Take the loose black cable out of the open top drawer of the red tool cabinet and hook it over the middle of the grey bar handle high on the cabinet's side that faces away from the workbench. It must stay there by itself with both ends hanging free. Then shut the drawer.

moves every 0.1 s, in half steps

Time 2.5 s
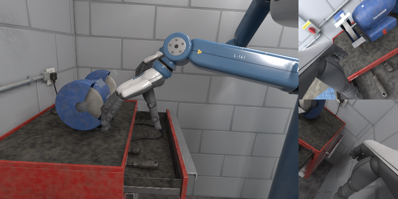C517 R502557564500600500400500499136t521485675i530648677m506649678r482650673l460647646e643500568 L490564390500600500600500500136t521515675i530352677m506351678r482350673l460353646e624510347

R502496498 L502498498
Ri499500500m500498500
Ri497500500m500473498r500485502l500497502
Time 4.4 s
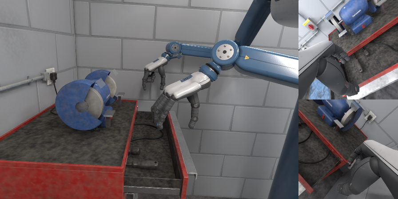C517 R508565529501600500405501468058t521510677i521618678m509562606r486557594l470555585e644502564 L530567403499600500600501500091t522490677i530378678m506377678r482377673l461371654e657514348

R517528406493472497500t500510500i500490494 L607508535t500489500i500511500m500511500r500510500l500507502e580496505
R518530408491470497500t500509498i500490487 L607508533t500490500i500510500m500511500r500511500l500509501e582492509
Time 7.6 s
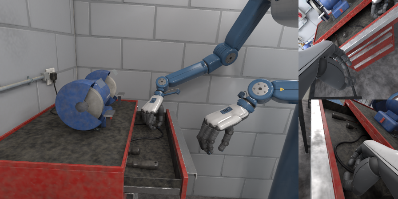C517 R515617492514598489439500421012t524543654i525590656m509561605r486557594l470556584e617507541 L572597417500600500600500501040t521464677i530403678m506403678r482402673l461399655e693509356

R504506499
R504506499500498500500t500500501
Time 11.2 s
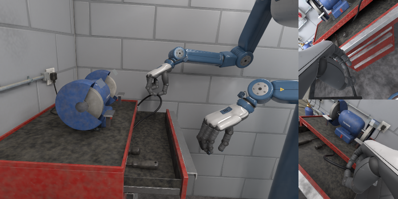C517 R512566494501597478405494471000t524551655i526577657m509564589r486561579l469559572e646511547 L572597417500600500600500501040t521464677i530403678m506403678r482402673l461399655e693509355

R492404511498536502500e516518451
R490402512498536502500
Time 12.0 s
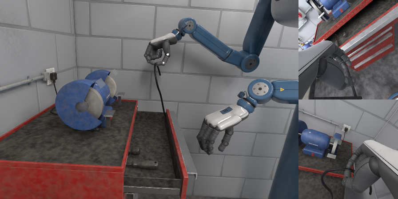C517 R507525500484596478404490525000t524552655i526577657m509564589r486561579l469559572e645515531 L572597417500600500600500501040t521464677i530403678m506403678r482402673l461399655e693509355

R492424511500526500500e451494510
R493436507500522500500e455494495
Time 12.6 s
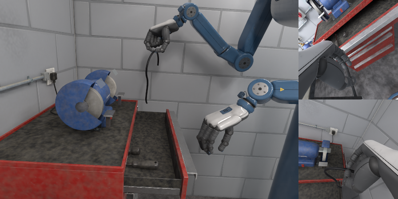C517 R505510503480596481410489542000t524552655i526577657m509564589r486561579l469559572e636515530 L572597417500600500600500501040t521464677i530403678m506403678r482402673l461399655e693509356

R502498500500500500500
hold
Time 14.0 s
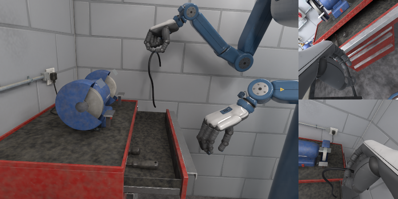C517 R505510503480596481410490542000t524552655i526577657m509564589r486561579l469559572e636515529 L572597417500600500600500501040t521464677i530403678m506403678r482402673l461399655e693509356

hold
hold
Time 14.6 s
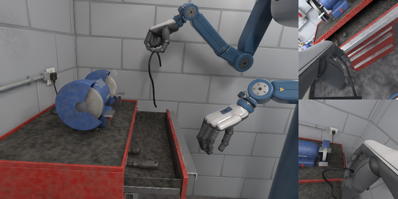C517 R505510503480596481410490542000t524552655i526577657m509564589r486561579l469559572e636515529 L572597417500600500600500501040t521464677i530403678m506403678r482402673l461399655e693509356

hold
hold
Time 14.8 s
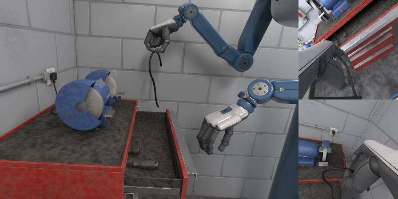C517 R505510503480596481410490542000t524552655i526577657m509564589r486561579l469559572e636515529 L572597417500600500600500501040t521464677i530403678m506403678r482402673l461399655e693509356

hold
hold
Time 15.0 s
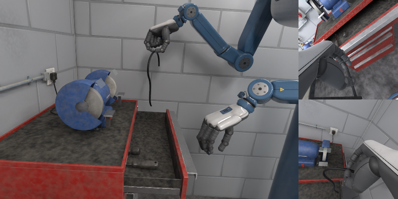C517 R505510503480596481410490542000t524552655i526577657m509564589r486561579l469559572e636515529 L572597417500600500600500501040t521464677i530403678m506403678r482402673l461399655e693509356

hold
R499494504500502500500
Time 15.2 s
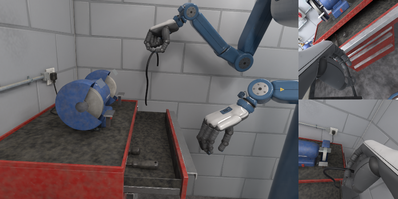C517 R505510503480596481410490542000t524552655i526577657m509564589r486561579l469559572e636515529 L572597417500600500600500501040t521464677i530403678m506403678r482402673l461399655e693509356

R495492509500504500500
R490488516500508500500
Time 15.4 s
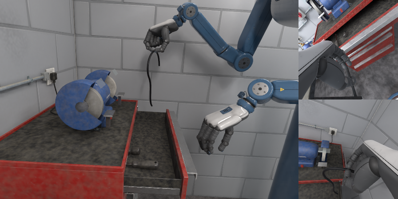C517 R504510503480596481410490543000t524552655i526577657m509564589r486561579l469559572e635515529 L572597417500600500600500501040t521464677i530403678m506403678r482402673l461399655e693509356

R485486523498510500500
R478484530498514498500
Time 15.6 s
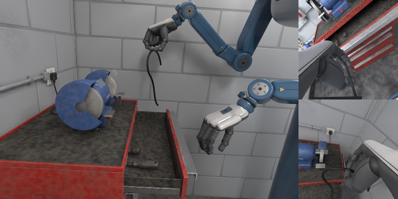C517 R502509506479596481412490547000t524552655i526577657m509564589r486561579l469559572e633514529 L572597417500600500600500501040t521464677i530403678m506403678r482402673l461399655e693509356

R472484537498518498500e460490515
R465484544498522498500e452484530
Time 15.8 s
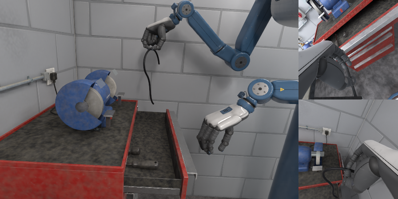C517 R499507510478596481415491553000t524552655i526577657m509564589r486561579l469559572e629514529 L572597417500600500600500501040t521464677i530403678m506403678r482402673l461399655e693509356

R458484553500526498500e447482525
R451484559498530498500e441484501
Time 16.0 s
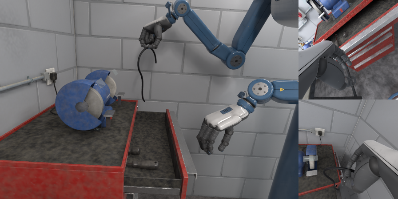C517 R494506516477596482421493560000t524552655i526577657m509564589r486561579l469559572e624512532 L572597417500600500600500501040t521464677i530403678m506403678r482402673l461399655e693509356

R447484561498532498500
R443486562498534498500
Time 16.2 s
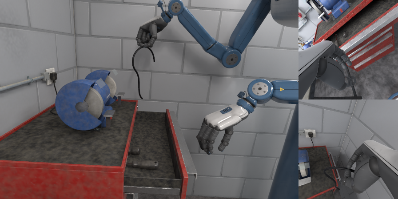C517 R488505523476596483428494569000t524552655i526577657m509564589r486561579l469559572e618510531 L572597417500600500600500501040t521464677i530403678m506403678r482402673l461399655e693509356

R441490560498536498500e429476487
R438496557500538498500e428470507
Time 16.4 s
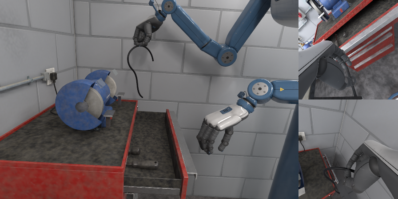C517 R481504530475596485438497578000t524552655i526577657m509564589r486561579l469559572e610508529 L572597417500600500600500501040t521464677i530403678m506403678r482402673l461399655e693509356

R436502553500536498500e428464516
R431508548500532498500e427464502
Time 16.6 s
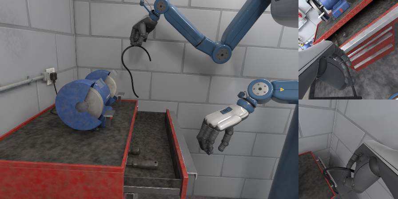C517 R476504534475596487446497584000t524552655i526577657m509564589r486561579l469559572e603504531 L572597417500600500600500501040t521464677i530403678m506403678r482402673l461399655e693509356

R429512540500530498500e428464483
R428518530500528500500e431462487
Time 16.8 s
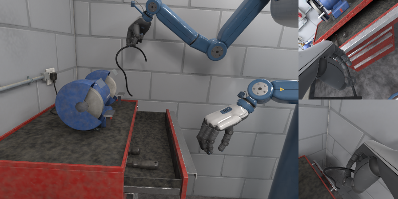C517 R468506540475596488456499590000t524552655i526577657m509564589r486561579l469559572e595500530 L572597417500600500600500501040t521464677i530403678m506403678r482402673l461399655e693509356

R426520520500526502500e434456505
R431524511502522502500e438456502
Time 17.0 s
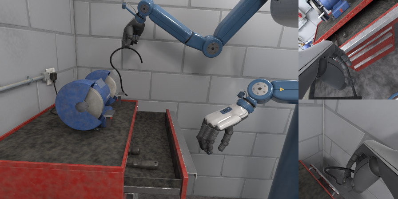C517 R458509543474596491468500595000t524552655i526577657m509564589r486561579l469559572e588496530 L572597417500600500600500501040t521464677i530403678m506403678r482402673l461399655e693509356

R436524502502518502500e441460487
R442524489500512502500e446460492
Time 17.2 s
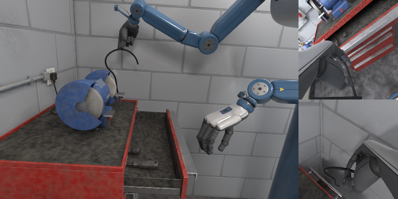C517 R450512544474596493474500597000t524552655i526577657m509564589r486561579l469559572e582491529 L572597417500600500600500501040t521464677i530403678m506403678r482402673l461399655e693509356

R448522478500510502500e450460494
R457520472502508502500e457466485
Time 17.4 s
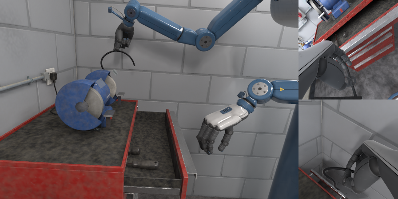C517 R445514543474596493477500597000t524552655i526577657m509564589r486561579l469559572e577487529 L572597417500600500600500501040t521464677i530403678m506403678r482402673l461399655e693509356

R464516465e463470484
R474510462500502502500e470472493
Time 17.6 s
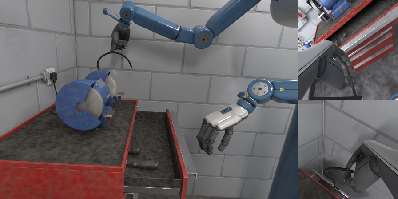C517 R440517540474596495480500598000t524552655i526577657m509564589r486561579l469559572e573484527 L572597417500600500600500501040t521464677i530403678m506403678r482402673l461399655e693509356

R482502464e476478492
R491500469e483488484
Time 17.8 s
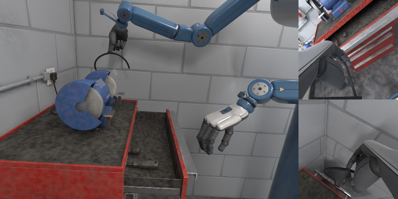C517 R437518537473596495481500598000t524552655i526577657m509564589r486561579l469559572e571482527 L572597417500600500600500501040t521464677i530403678m506403678r482402673l461399655e693509356

R495496470t501506498e487492482
R500498476t501504499i501496498m500500501l500500501
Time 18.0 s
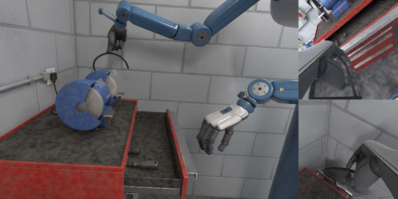C517 R436518534473596495481500598000t524552655i526577657m509564589r486561579l469559572e570482525 L572597417500600500600500501040t521464677i530403678m506403678r482402673l461399655e693509355

R501498480t501503499m500499503r500499502l501499502
R500498486m500499504r500499503l501499503
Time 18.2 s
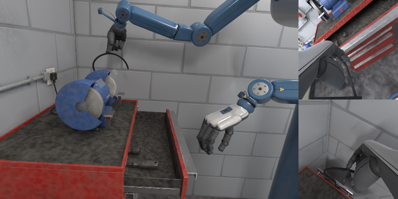C517 R436518531473596495481500598000t524552655i526577657m509564590r486561580l469559573e570482524 L572597417500600500600500501040t521464677i530403678m506403678r482402673l461399655e693509355

R500496490t501504498
R501496496t501505498i501495497
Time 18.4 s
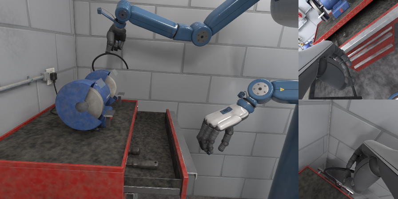C517 R436518530473596495481500598000t524552655i526577657m509563592r486560582l469558575e569481523 L572597417500600500600500501040t521464677i530403678m506403678r482402673l461399655e693509355

Ri501494497m500500499r499500499l500500499
Rt501506498m500501498r499501498l500501498
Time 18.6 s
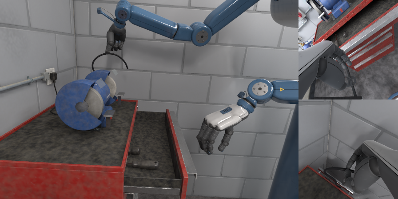C517 R435518530473596495481500598000t524552655i527577657m509563592r486560582l469558574e569481523 L572597417500600500600500501040t521464677i530403678m506403678r482402673l461399655e693509355

Rt501507497i501493496m500501497r500501497
Rr500501498
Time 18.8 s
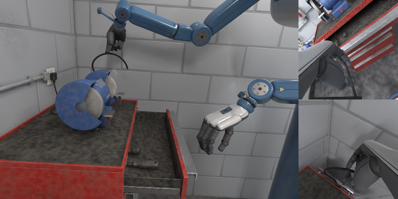C517 R436518530473596495481500598000t524552655i526577657m509564590r486561580l469559573e569481523 L572597417500600500600500501040t521464677i530403678m506403678r482402673l461399655e693509355

hold
R506496499
Rl500500499
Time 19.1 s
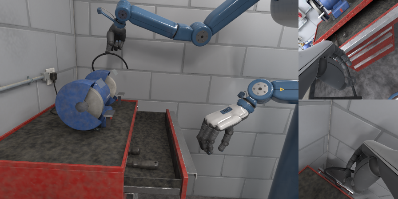C517 R436518530473596495481500598000t524552655i526577657m509564590r486561580l469559573e569481523 L572597417500600500600500501040t521464677i530403678m506403678r482402673l461399655e693509355

hold
R504496499m500500499
hold
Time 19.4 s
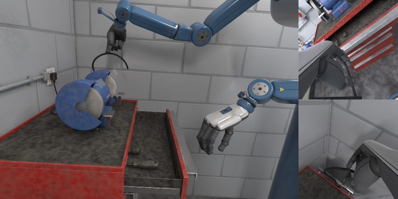C517 R436518530473596495481500598000t524552655i526577657m509564589r486561580l468559572e570482523 L572597417500600500600500501040t521464677i530403678m506403678r482402673l461399655e693509355

hold
R504500497 L502502500
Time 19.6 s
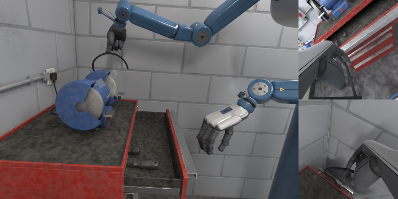C517 R436518530473596495481500598000t524552655i526577657m509564589r486561580l468559572e570482523 L572597417500600500600500501040t521464677i530403678m506403678r482402673l461399655e693509355

R504512497e493510497 L502514500e494518499
R504530497e493526497 L502532498e494536499
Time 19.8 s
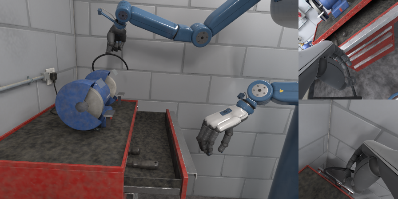C517 R436520530473596495481500598000t524552655i526577657m509564589r486561580l468559572e570483523 L572599417500600500600500501040t521464677i530403678m506403678r482402673l461399655e693510356

R502546500e493538497 L502546498e494546501
R502548500e495538495 L502550500e494546503
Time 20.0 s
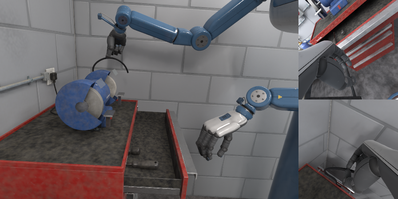C517 R436524530473596495481500598000t524552655i526577657m509564589r486561580l468559572e570487523 L572603417500600500600500501040t521464677i530403678m506403678r482402673l461399655e693515356

R502544500e495538495 L502546500e494544501
R504538499e493536497 L502540500e494544499
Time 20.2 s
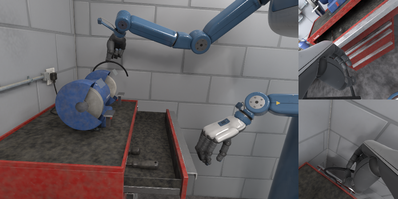C517 R436531530473596495481500598000t524552655i526577657m509564589r486561580l468559572e570492523 L572610417500600500600500501040t521464677i530403678m506403678r482402673l461399655e693519356

R504536499e493536497 L502538500e494544499
R504532499e493536497 L502536500e496544501
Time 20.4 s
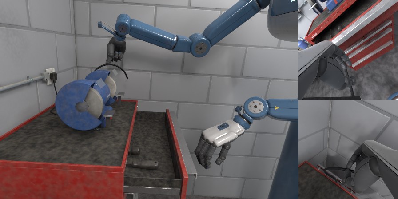C517 R436535530473596495481500598000t524552655i526577657m509564589r486561580l468559572e570496523 L572614417500600500600500501040t521464677i530403678m506403678r482402673l461399655e693524356

R504524497e491534497 L502526500e498542498
Re491516497
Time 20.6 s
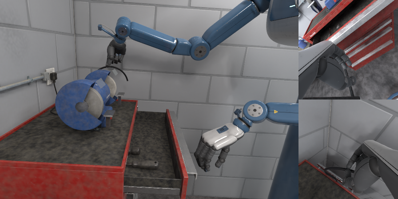C517 R436538530473596495481500598000t524552655i526577657m509564589r486561580l468559572e570501523 L572616417500600500600500501040t521464677i530403678m506403678r482402673l461399655e693528356

hold
hold
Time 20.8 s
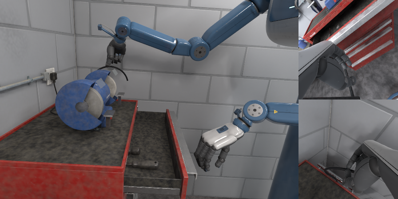C517 R436537530473596495481500598000t524552655i526577657m509564589r486561580l468559572e570501523 L572616417500600500600500501040t521464677i530403678m506403678r482402673l461399655e693529355

hold
hold
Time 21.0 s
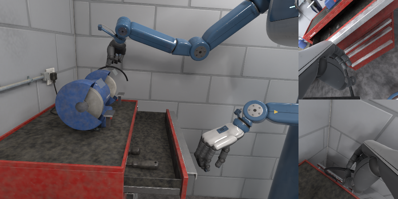C517 R436538530473596495481500598000t524552655i526577657m509564589r486561580l468559572e570501523 L572616417500600500600500501040t521464677i530403678m506403678r482402673l461399655e693529355

R502504502
R501510506
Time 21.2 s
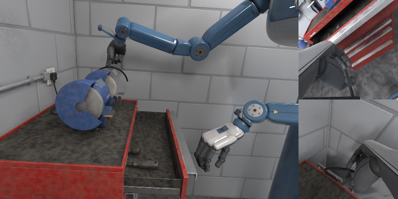C517 R436539530473596495481500598000t524552655i526577657m509564589r486561580l468559572e570501523 L572616417500600500600500501040t521464677i530403678m506403678r482402673l461399655e693529355

R502522510
R502532514500498500500
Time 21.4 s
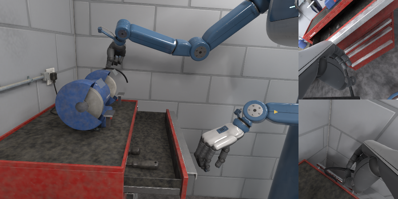C517 R436540531473596495480500598000t524552655i526577657m509564589r486561580l468559572e570502523 L572617417500600500600500501040t521464677i530403678m506403678r482402673l461399655e693529355

R503546518500494500500
R502556522498492502500
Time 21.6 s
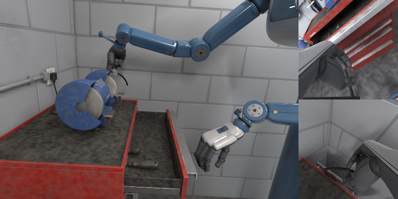C517 R436547533474596494478500597000t524552655i526577657m509564589r486561580l468559572e571503524 L572617417500600500600500501040t521464677i530403678m506403678r482402673l461399655e693529355

R502564524499492504500
R502570528499490504500
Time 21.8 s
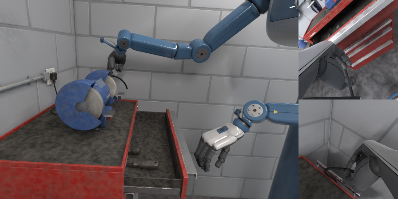C517 R435555536473596492475500597000t524552655i526577657m509564589r486561580l468559572e573504526 L572616417500600500600500501040t521464677i530403678m506403678r482402673l461399655e693529355

R502574528499488504500
R503574530499486506500e516510524
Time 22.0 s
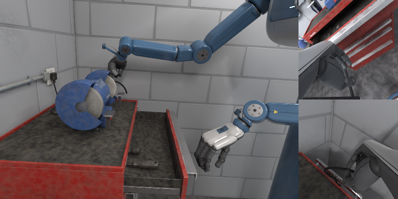C517 R435561539473596491471501596000t524552655i526577657m509564589r486561580l468559572e575506527 L572616417500600500600500501040t521464677i530403678m506403678r482402673l461399655e693529355

R505572530499484506500e519510527
R505572532499484506500e518508523
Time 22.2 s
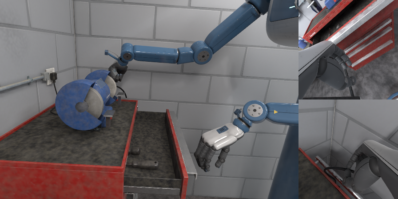C517 R435572542472595489464501593000t524552655i526577657m509564589r486561580l468559572e577507530 L572617417500600500600500501040t521464677i530403678m506403678r482402673l461399655e693529355

R505572532497484509500
R503570530497484509500 L502498498
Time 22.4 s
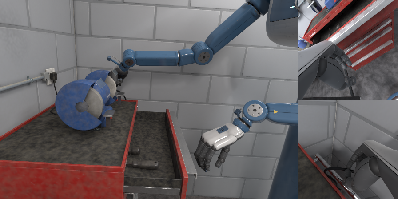C517 R435580546471594486459501591000t524552655i526577657m509564589r486561580l468559572e579508533 L572616417500600500600500501040t521464677i530403678m506403678r482402673l461399655e693529355

R504572526497484509500
R503570522497488509500
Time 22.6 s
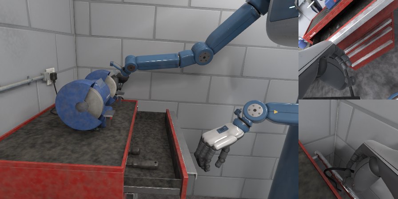C517 R435588548469594483453501588000t524552655i526577657m509564589r486561580l468559572e580508534 L572616417500600500600500501040t521464677i530403678m506403678r482402673l461399655e693529355

R506568515499492508500
R503560508499494506500
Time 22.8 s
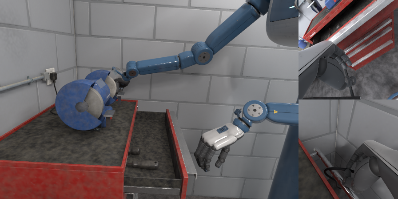C517 R435594550468593482451501587000t524552655i526577657m509564589r486561580l468559572e579508534 L572616417500600500600500501040t521464677i530403678m506403678r482402673l461399655e693529355

R504550501499496504500
R504538499
